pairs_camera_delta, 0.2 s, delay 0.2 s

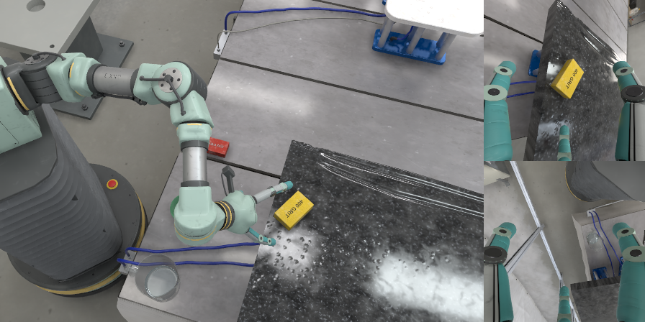R -560 161 670, -2 47 88, 88 -41 24, 142, tips 0 -82 147, 71 41 147, -71 41 147. L 55 110 974, 61 -2 79, 59 -66 -47, 142, tips 0 82 147, 71 -41 147, -71 -41 147. Camera 1306, 2 -47 -88

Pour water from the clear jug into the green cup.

R: position x=+0 y=+0 z=+0 rotation rx=+0.0 ry=+0.1 rz=-0.1 | L: position x=-112 y=+40 z=-7 rotation rx=-3.3 ry=-3.6 rz=+8.8 thumb thumb_x=+0 thumb_y=+0 thumb_z=+0 index index_x=+0 index_y=+0 index_z=+0 middle middle_x=+0 middle_y=+0 middle_z=+0
